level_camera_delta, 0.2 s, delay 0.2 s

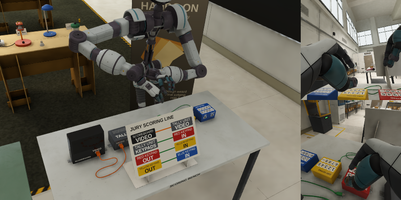R 125 1059 1489, 43 87 24, 56 -5 -83, 11, tips 22 36 153, 23 81 155, 8 54 93. L 191 1080 1636, 23 44 -87, -55 80 25, 30, tips 22 -33 153, 30 -83 155, 6 -84 154. Base. Camera 1268, 3 58 81, 100 -6 0

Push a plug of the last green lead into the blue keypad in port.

R482584524499501500501t501500500i500500500m500500500 L496559500500500500499t500500500i500501500m500500500 B500500500
